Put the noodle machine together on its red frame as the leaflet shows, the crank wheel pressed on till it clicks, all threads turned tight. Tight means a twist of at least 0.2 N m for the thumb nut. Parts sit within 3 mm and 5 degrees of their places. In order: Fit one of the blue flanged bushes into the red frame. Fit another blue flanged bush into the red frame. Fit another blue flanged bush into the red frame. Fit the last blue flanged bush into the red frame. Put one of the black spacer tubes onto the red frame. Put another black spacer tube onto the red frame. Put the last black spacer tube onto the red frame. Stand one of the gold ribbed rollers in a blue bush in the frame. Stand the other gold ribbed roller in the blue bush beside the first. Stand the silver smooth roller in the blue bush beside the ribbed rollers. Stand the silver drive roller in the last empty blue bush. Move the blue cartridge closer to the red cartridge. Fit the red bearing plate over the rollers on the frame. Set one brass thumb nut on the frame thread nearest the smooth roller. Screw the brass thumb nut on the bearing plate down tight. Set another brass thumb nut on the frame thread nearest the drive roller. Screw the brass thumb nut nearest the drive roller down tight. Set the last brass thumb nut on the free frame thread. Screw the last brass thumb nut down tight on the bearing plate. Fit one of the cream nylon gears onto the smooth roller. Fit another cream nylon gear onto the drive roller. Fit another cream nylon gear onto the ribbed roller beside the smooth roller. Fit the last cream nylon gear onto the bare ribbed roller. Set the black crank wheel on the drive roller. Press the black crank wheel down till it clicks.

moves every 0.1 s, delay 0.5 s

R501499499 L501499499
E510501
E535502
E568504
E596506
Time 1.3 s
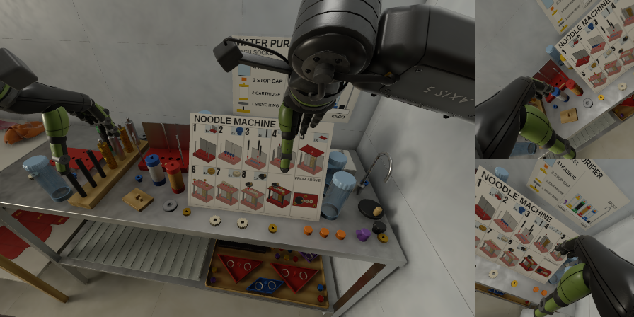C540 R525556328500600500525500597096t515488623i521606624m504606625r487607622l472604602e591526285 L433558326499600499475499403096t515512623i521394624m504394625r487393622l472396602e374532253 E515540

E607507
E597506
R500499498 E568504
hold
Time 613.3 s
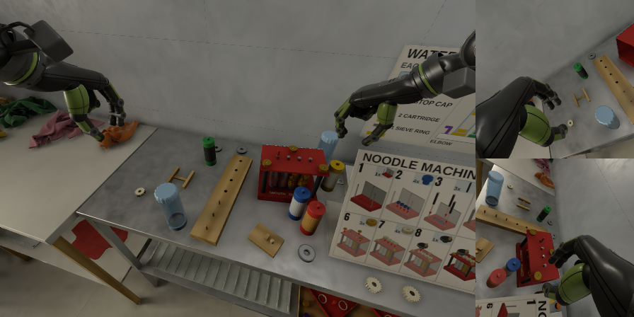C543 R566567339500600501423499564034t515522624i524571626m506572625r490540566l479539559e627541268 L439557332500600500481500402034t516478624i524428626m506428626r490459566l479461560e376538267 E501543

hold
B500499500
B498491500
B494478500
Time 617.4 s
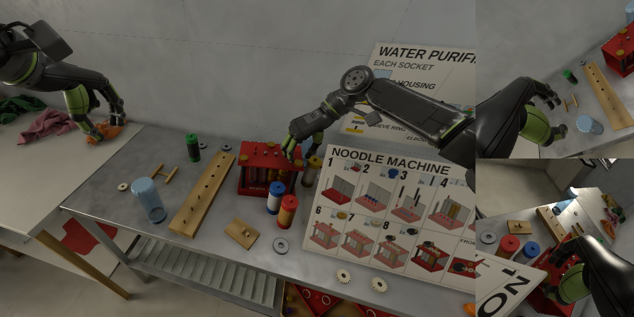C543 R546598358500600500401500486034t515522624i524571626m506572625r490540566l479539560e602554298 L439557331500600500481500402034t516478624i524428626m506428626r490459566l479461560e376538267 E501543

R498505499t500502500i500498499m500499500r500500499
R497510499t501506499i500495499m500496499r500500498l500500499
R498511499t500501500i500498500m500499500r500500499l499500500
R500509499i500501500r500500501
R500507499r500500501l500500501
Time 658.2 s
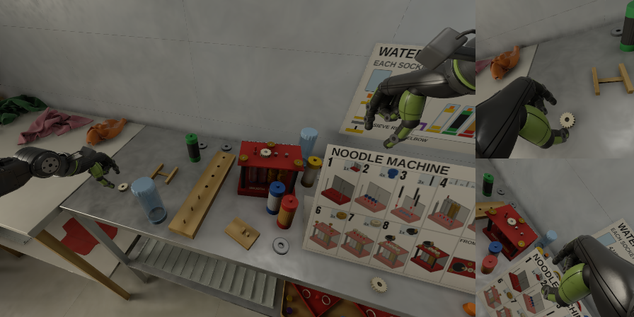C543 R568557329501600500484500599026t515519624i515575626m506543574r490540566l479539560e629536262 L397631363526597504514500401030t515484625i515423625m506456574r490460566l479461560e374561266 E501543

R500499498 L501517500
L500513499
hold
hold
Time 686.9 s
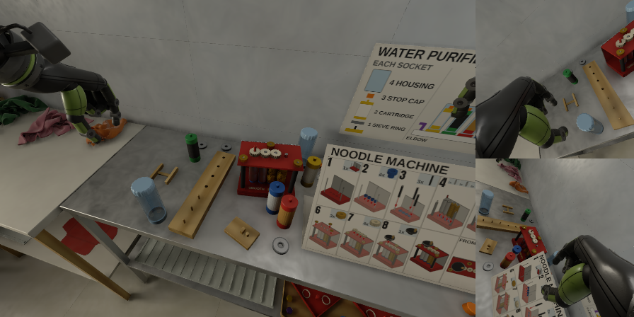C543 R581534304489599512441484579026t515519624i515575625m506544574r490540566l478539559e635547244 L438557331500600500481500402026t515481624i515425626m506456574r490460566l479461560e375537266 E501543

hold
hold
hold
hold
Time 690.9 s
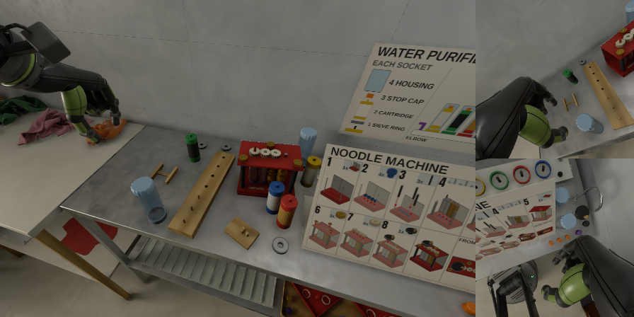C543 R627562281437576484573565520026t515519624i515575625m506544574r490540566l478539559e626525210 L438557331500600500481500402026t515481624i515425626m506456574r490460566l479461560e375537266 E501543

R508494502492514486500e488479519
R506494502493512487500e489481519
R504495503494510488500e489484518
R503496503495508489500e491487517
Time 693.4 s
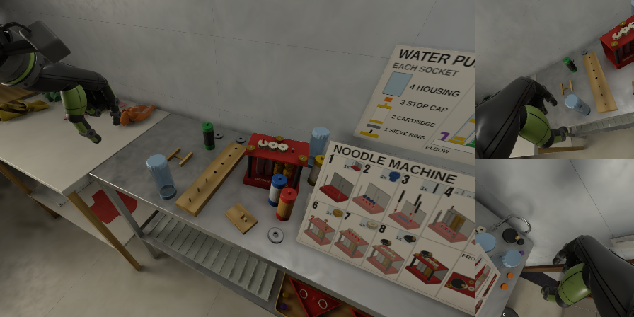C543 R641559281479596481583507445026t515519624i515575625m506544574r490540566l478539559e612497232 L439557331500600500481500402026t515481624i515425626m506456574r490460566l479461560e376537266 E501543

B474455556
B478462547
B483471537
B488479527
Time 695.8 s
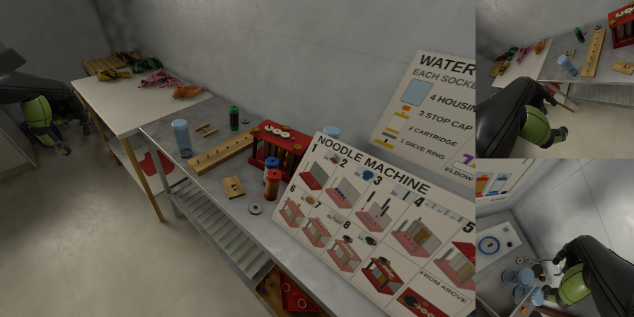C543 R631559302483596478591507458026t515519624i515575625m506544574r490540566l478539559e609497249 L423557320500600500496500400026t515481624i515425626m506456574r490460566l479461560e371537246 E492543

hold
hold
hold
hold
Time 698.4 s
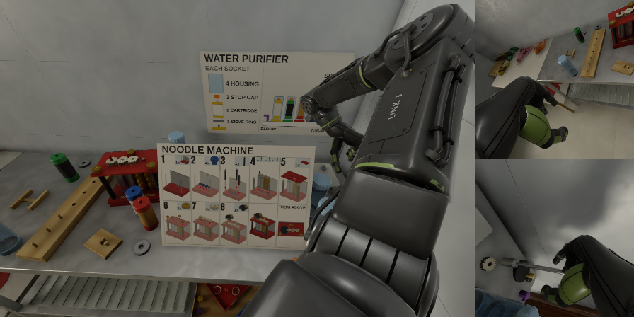C540 R582602360499576435600500497027t515519624i515576625m506544574r490540566l478539559e572518333 L383558246500600500563500422026t515481624i515425626m506456574r490460566l479461560e392538156 E451540

hold
hold
hold
R499509497
R498519497
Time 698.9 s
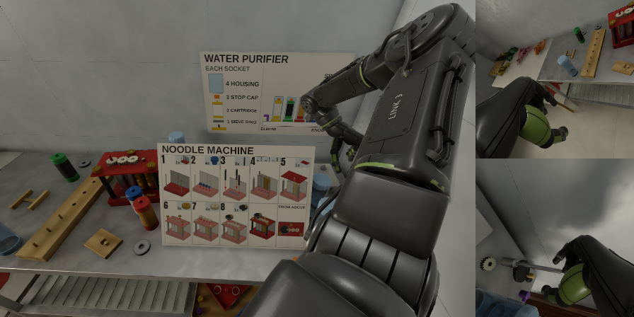C540 R582602360499577436600500498027t515519624i515576625m506544574r490540566l478539559e572518333 L383558247500600500563500422026t515481624i515425626m506456574r490460566l479461560e392538156 E451540

R499525497
R500526499
R500527499
R500527499
R500527499
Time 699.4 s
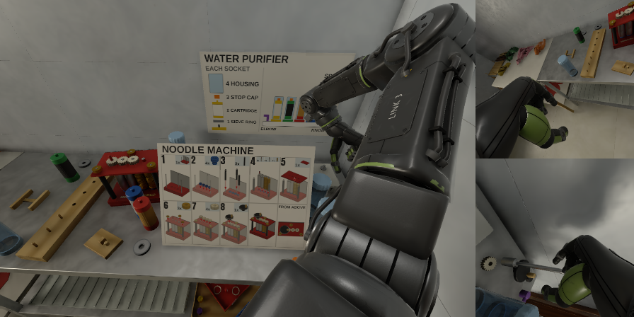C540 R582603360499577436600500498027t515519624i515576625m506544574r490540566l478539559e572519333 L383558247500600500563500422026t515481624i515425626m506456574r490460566l479461560e392538156 E451540

R500527499
R499527499
R499525499
R500515498
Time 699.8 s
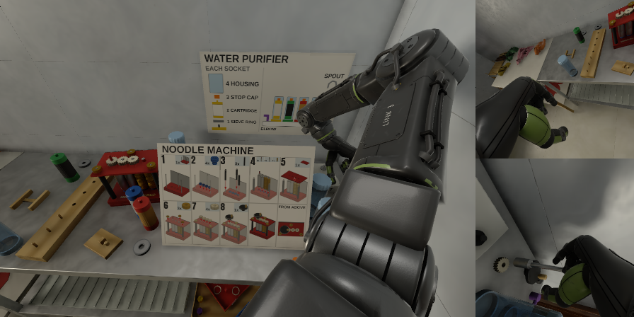C540 R582614360499576435600499498027t515519624i515576625m506544574r490540566l478539559e573527336 L383558247500600500563500422026t515481624i515425626m506456574r490460566l479461560e392538156 E451540

hold
R500499499
hold
R500500499
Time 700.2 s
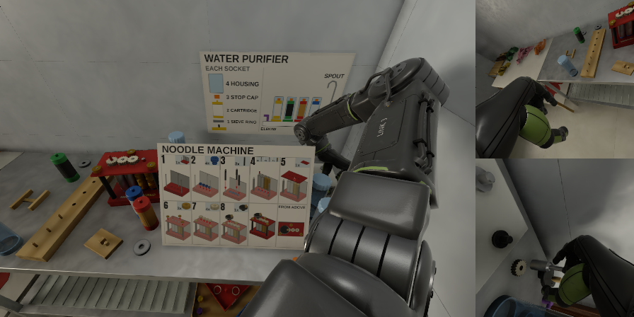C540 R582627360499576435600499498027t515519624i515576625m506544574r490540566l478539559e576537339 L383558247500600500563500422026t515481624i515425626m506456574r490460566l479461560e392538156 E451540

R500509499e500507501
R500518499e504518500
R501521498e509525497
R501519499500500501500e514531494
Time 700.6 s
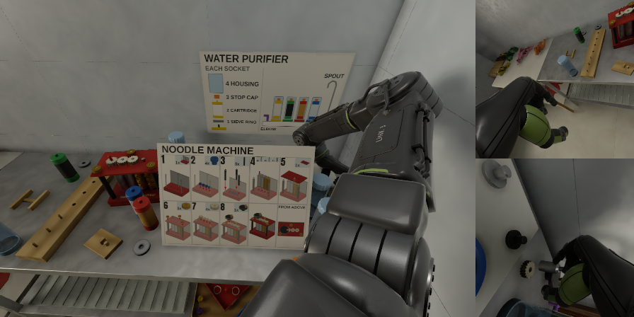C540 R582631360499576436600499498027t515519624i515576625m506544574r490540566l478539559e577541339 L383558246500600500563500422026t515481624i515425626m506456574r490460566l479461560e392538156 E451540

R501517499e520541486
R501515499501500500500e520547482
R499509499
hold
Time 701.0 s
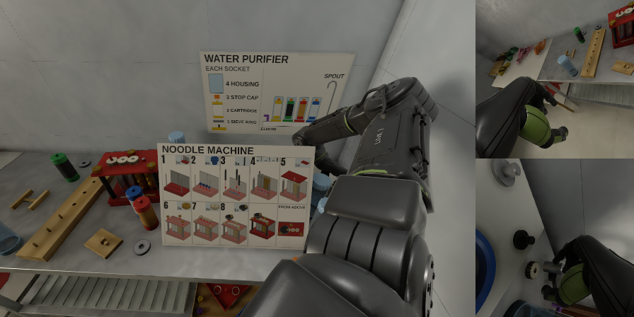C540 R582635360499576436600499498027t515519624i515576625m506544574r490540566l478539559e578546339 L383558247500600500563500422026t515481624i515425626m506456574r490460566l479461560e392538156 E451540

R499502498t501500501
Ri501499501
R500500498t502499501
R500493498e490469511
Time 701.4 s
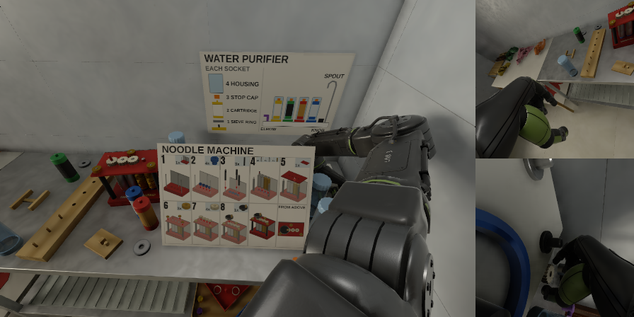C540 R582643360498576436600500498027t515519624i515576625m506544574r490540566l478539559e585562334 L383558247500600500563500422026t515481624i515425626m506456574r490460566l479461560e392538156 E451540

R499483498e472440523
R499471499e470438519
R498467499e479454508
R500477499
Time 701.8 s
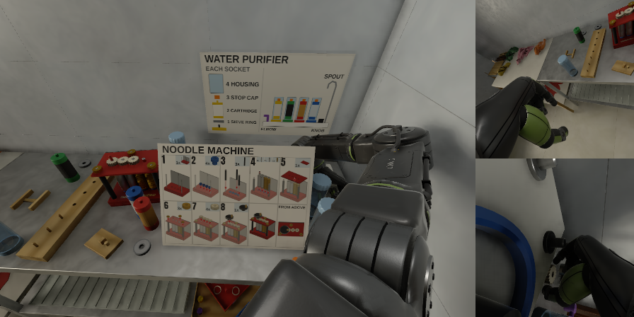C540 R582643360499577436600500498026t513519624i514576625m506544574r490540566l478539559e585565334 L383558247500600500563500422026t515481624i515425626m506456574r490460566l479461560e393538156 E451540

Rt499500500
hold
hold
hold
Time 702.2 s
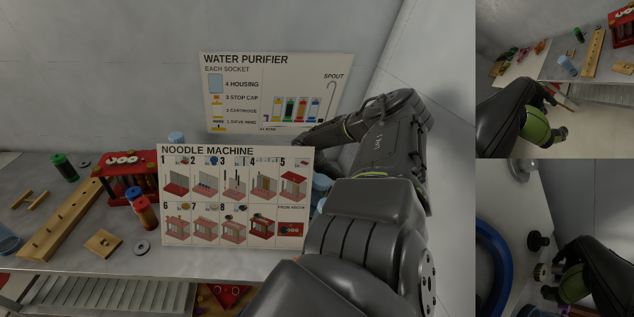C540 R582637359499577436600500498027t516518625i515575626m506544574r490540566l478539559e577546340 L383558246500600500563500422026t515481624i515425626m506456574r490460566l479461560e392538156 E451540

hold
R499507499i499501500
R499516499
R500520499
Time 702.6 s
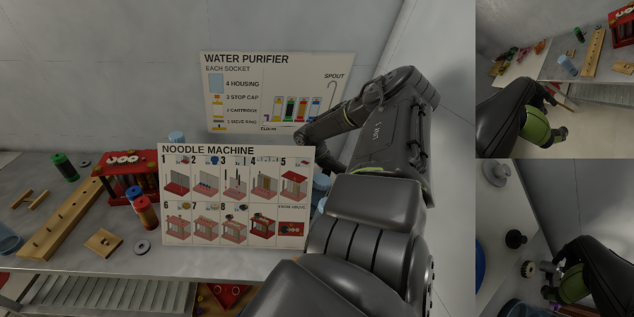C540 R582631360499577436600500498027t515518625i515575626m506544574r490540566l478539559e575539340 L383558247500600500563500422026t515481624i515425626m506456574r490460566l479461560e392538156 E451540

R501519500
R501515499e505518499
R501510499e498506502
R499505499e494500504
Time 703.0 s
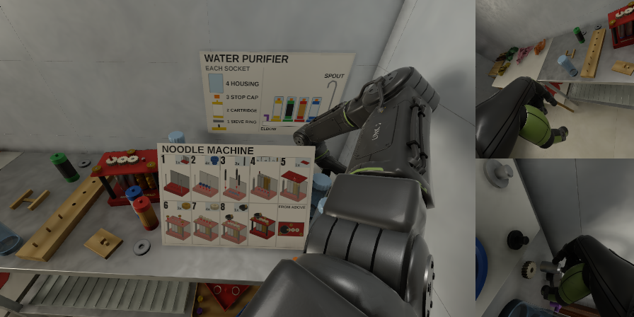C540 R582633360499577436600500498027t515518625i515575626m506544574r490540566l478539559e575541340 L383558247500600500563500422026t515481624i515425626m506456574r490460566l479461560e393538156 E451540

R499502499e495500504
Re497499502
hold
hold
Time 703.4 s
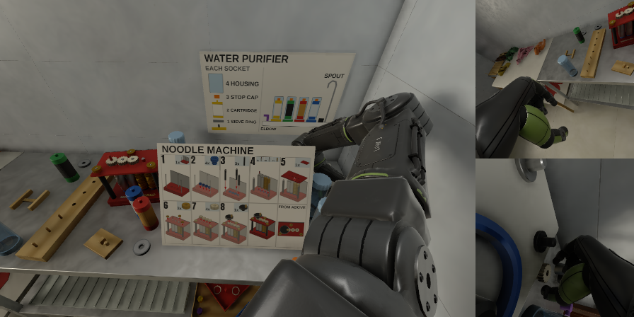C540 R582641360499577436600500498027t515518625i515576626m506544574r490540566l478539559e578551339 L383558246500600500563500422026t515481624i515425626m506456574r490460566l479461560e392538156 E451540

Ri501500499
Rt501507499i501492499
Rt501512500i501488500
Rt501507499i501493499r500500499
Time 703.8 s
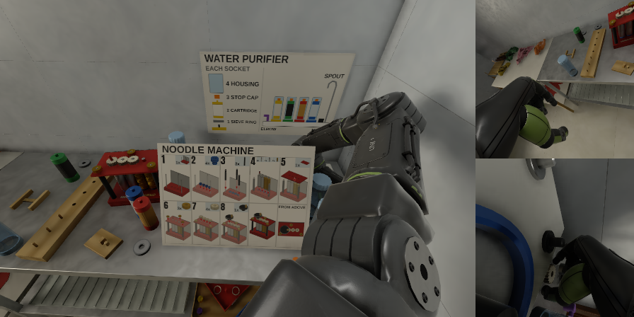C540 R582643360499577436600500498027t514518625i515576626m506544574r490540566l478539559e577551341 L383558246500600500563500422026t515481624i515425626m506456574r490460566l479461560e393538156 E451540

Rt501513497i501488497m500500497r500500497l501500497
Rt502516495i502484495
Rt501509498i501492498m500500497r500500497
Rt501506499i501493499m500500497r500500497l501500498
Rt500506499m500500497l500500498
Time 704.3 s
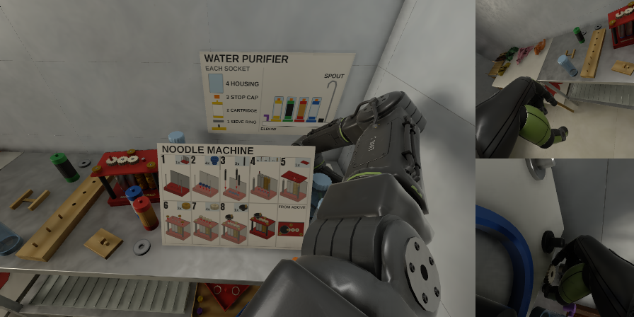C540 R582643360499577436600500498018t515524624i515570625m506544574r490540566l478539559e576551341 L383558247500600500563500422026t515481624i515425626m506456574r490460566l479461560e392538156 E451540

Rm500500497r500500497l500500498
Rm500500497l500500498
R500497499m500500497r499500497l500501498
R500495499
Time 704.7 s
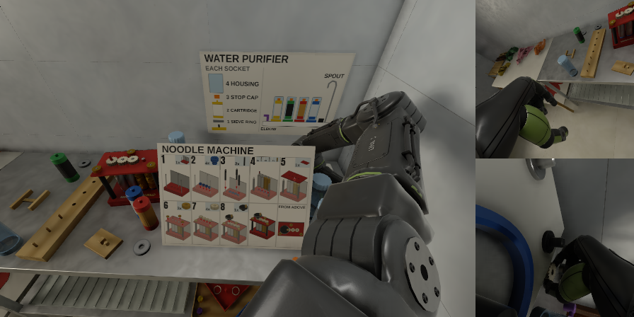C540 R582643360499577436600500498013t515528624i516567625m506544571r491540563l479539556e576551341 L383558247500600500563500422026t515481624i515425626m506456574r490460566l479461560e392538156 E451540

R500491499m500500497r500501498l500501498
R499488499
R499482499
R499477499m500501499r499501499l500501499
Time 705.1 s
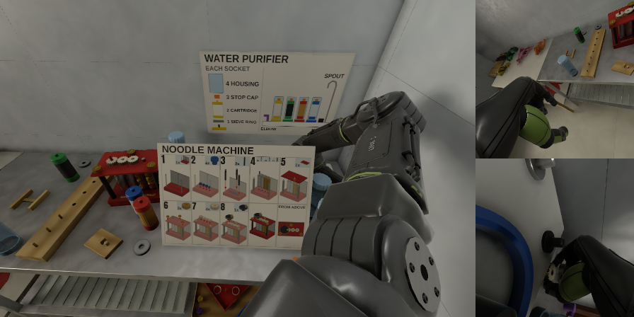C540 R582643360499577436600500498014t515527624i516567625m506544567r491540559l479540554e576551341 L383558247500600500563500422026t515481624i515425626m506456574r490460566l479461560e392538156 E451540

R500473499
R500470499
R500466499t501507498r500502499
R500464499
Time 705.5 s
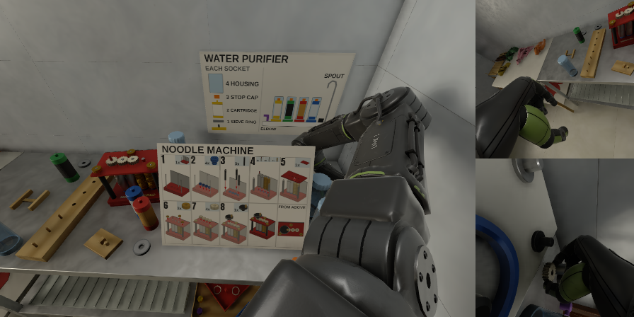C540 R582639360498577436600500498014t515527624i516567625m506544563r490541557l478541552e577549340 L383558246500600500563500422026t515481624i515425626m506456574r490460566l479461560e392538156 E451540

R500461499
R500459499
R500459499
R500458499
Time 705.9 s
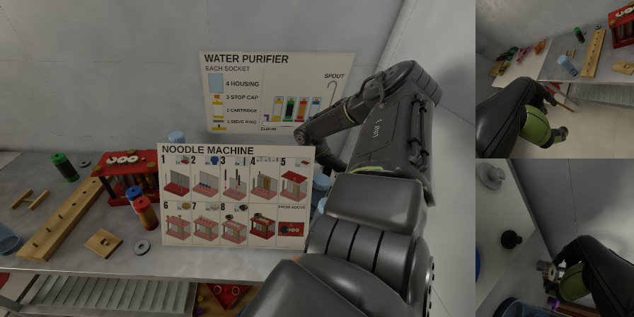C540 R582628360498577436600500498014t515527624i516567625m506545563r490541556l478542551e574537340 L383558247500600500563500422026t515481624i515425626m506456574r490460566l479461560e392538156 E451540

R500456499
R500454499
R500450499
R497450500500499500500e491474484
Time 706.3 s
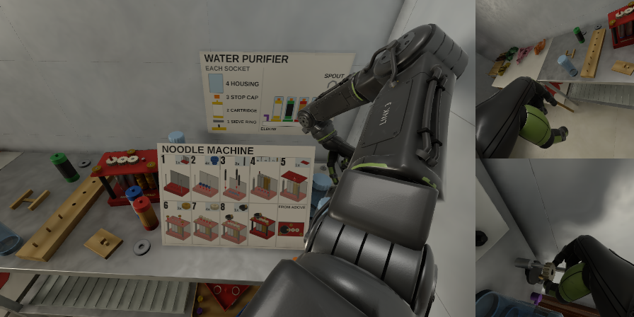C540 R582611360498577436600500498014t515527624i516567625m506545563r490543555l478542551e572524336 L383558247500600500563500422026t515481624i515425626m506456574r490460566l479461560e392538156 E451540

R485457503505496501500
R471467506510492503500
R465472507513491504500
R465473507514491504500
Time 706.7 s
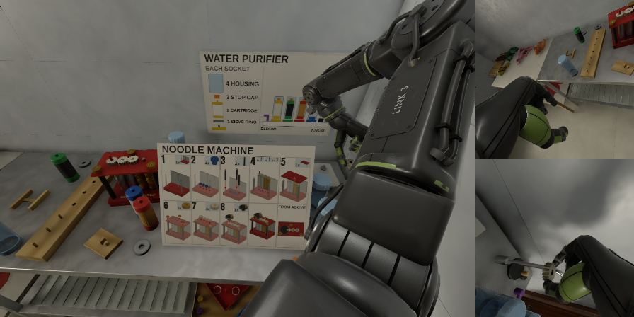C540 R582592360498577436600500498014t515527624i516567625m506545563r490543555l478542551e570513330 L383558247500600500563500422026t515481624i515425626m506456574r490460566l479461560e392538156 E451540

R465473507514491504500e504489484
R465473508514490504500e508494486
R466473508513490505500e511499490
R469475507512491504500t500507499e507499492
